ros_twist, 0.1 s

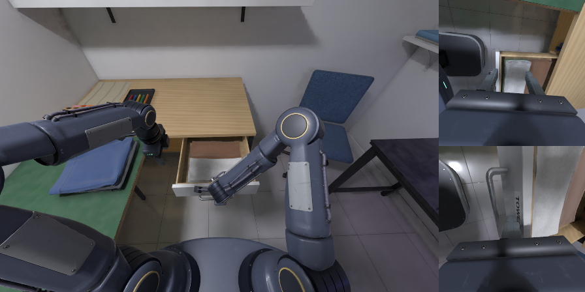R 389 -1 748, 42 1 -91, 91 3 42, 0. L 433 217 972, 17 0 -98, 98 3 17, 60. Base. Head 0 49. Camera 51 1 1461, 66 0 -75, 0 -100 0

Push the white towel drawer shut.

right_twist: {linear: {x: 0.033, y: 0.002, z: 0.002}, angular: {x: 0.04, y: -0.04, z: 0.00}}
right_gripper: {position: 0.000}
left_twist: {linear: {x: 0.000, y: 0.000, z: 0.000}, angular: {x: 0.00, y: 0.00, z: 0.00}}
left_gripper: {position: 0.060}
cmd_vel: {linear: {x: 0.000, y: 0.000}, angular: {z: 0.00}}
head: {pan: 0.00, tilt: 0.00}
